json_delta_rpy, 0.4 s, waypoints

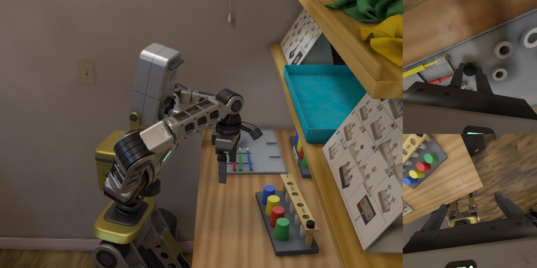R 367 -167 1230, 0 0 -100, 0 -100 0, 110. L 191 628 875, -1 0 -100, 32 95 0, 27. Base. Camera 633 -1291 1932, -26 85 -46, 96 29 -1

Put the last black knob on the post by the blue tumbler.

{"right": {"position": {"x": 0.1, "y": 0.2, "z": 0.0}}, "left": {"position": {"x": 72.9, "y": -77.3, "z": 34.2}, "rotation": {"roll": 0.0, "pitch": 0.0, "yaw": 25.6}, "grip": 0.22}, "base": {"forward": 0.0, "left": -0.1, "turn_left": 0.0}}
